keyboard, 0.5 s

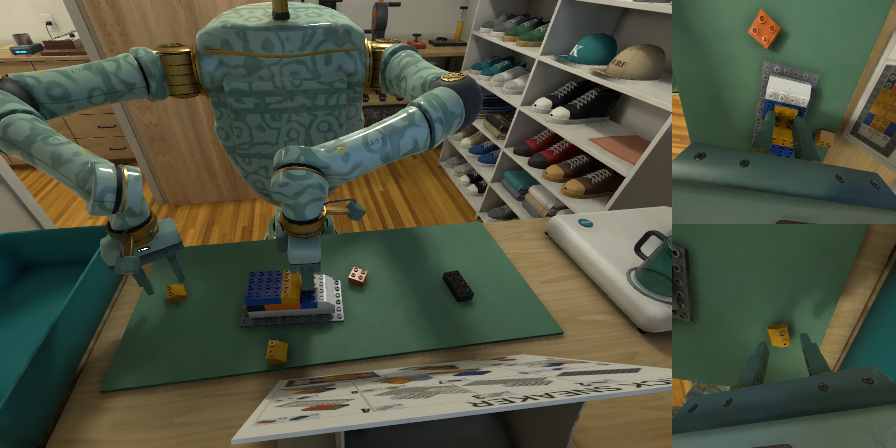R -324 467 377, 0 100 0, -85 0 -53, 44. L -48 438 365, 0 100 0, 6 0 -100, 24. Base. Camera 1366, 0 65 76, 100 0 0

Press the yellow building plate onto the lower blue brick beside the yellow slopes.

R> a1 f10 q1 x25 L> f10 i1 x24
